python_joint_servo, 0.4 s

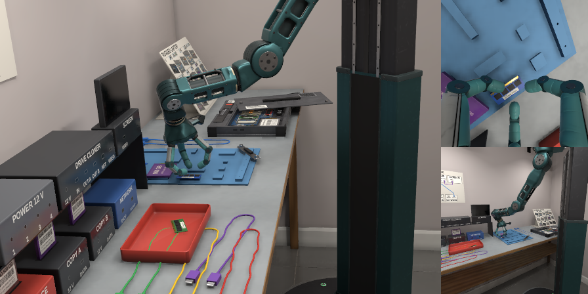R joints 21 27 55 -34 -93 -95, 435 -181 32, -16 18 -97, 32 94 12, 39, tips 0 -28 137, 24 14 137, -24 14 137. Torso joints 784. Base. Camera 1215 1138 602, -53 -79 -31, -82 57 -6
arm.servo_j([0.359, 0.479, 0.965, -0.587, -1.616, -1.662])
arm.gripper.move(0.039)
arm.move_thumb(0.000, -0.028, 0.137)
arm.move_index(0.024, 0.014, 0.137)
arm.move_middle(-0.024, 0.014, 0.137)
torso.move(0.784)
base.move(0.000, 0.000, 0.000)

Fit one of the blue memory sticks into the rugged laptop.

arm.servo_j([0.350, 0.496, 0.864, -0.588, -1.544, -1.616])
arm.move_index(0.025, 0.014, 0.136)
base.move(0.000, 0.000, -0.001)
